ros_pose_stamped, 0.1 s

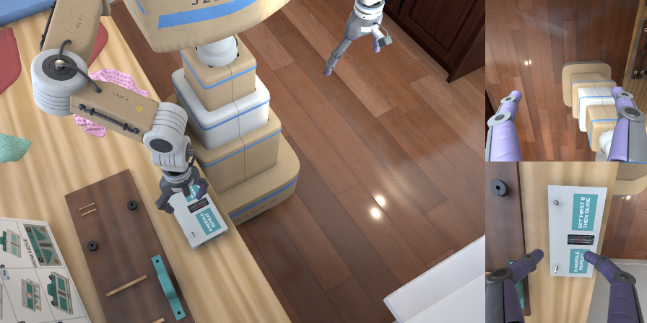R 420 -305 808, 0 0 -100, 0 100 0, 58, tips 0 -41 146, 0 33 147. L 357 200 971, 0 0 -100, 0 -100 0, 126, tips 0 75 146, 0 -74 147. Base. Camera 888 -401 1778, -44 24 -86, 49 87 -1
right_pose: {position: {x: 0.4204, y: -0.3054, z: 0.8076}, orientation: {x: 0.001, y: 1.000, z: 0.000, w: 0.001}}
right_gripper: {position: 0.0578}
right_thumb: {thumb_x: 0.0000, thumb_y: -0.0409, thumb_z: 0.1460}
right_index: {index_x: 0.0000, index_y: 0.0335, index_z: 0.1467}
left_pose: {position: {x: 0.3566, y: 0.2002, z: 0.9714}, orientation: {x: 1.000, y: 0.000, z: -0.001, w: 0.000}}
left_gripper: {position: 0.1261}
left_thumb: {thumb_x: 0.0000, thumb_y: 0.0746, thumb_z: 0.1460}
left_index: {index_x: 0.0000, index_y: -0.0740, index_z: 0.1466}
base: {forward: 0.0000, left: 0.0000, turn_left: 0.000}

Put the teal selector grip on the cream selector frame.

right_pose: {position: {x: 0.4295, y: -0.3311, z: 0.8148}, orientation: {x: 0.006, y: 1.000, z: 0.000, w: 0.001}}
right_gripper: {position: 0.0387}
right_thumb: {thumb_x: 0.0000, thumb_y: -0.0294, thumb_z: 0.1460}
right_index: {index_x: 0.0000, index_y: 0.0249, index_z: 0.1466}
left_pose: {position: {x: 0.3568, y: 0.2004, z: 0.9715}, orientation: {x: 1.000, y: 0.000, z: -0.001, w: 0.000}}
base: {forward: -0.0002, left: 0.0000, turn_left: 0.000}
